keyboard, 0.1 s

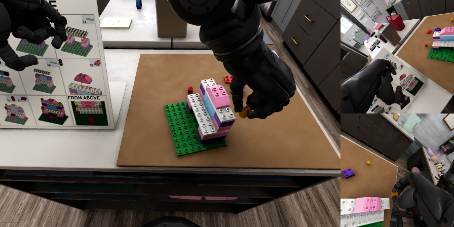R 141 242 197, 0 100 0, 97 0 -25, 7, tips 15 36 124, 24 57 125, 6 59 126, -10 43 56, -22 42 51. L -210 166 248, 0 100 0, -37 0 -93, 21, tips 16 -22 107, 17 -72 108, 7 -44 74, -10 -41 66, -21 -39 59. Base. Head 2 42. Camera 387, 0 80 60, 100 1 0

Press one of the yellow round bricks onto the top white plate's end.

R> a6 f4 w1 x7
